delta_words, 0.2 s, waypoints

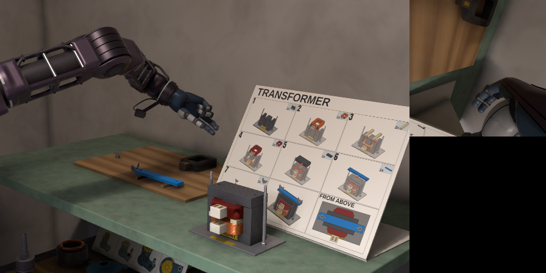R 8 294 1426, 61 38 -70, 59 36 72, 38, tips 13 14 104, 20 64 105, 5 65 105, -8 34 56, -18 33 50. Base. Camera 454, 0 22 98, 100 -1 0

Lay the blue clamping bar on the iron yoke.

R left 21 down 5 away 7 tipaway 8 cw 3 tipleft 5 open 1t500500500i500500500m500500500r500500500l500500500 B500500500
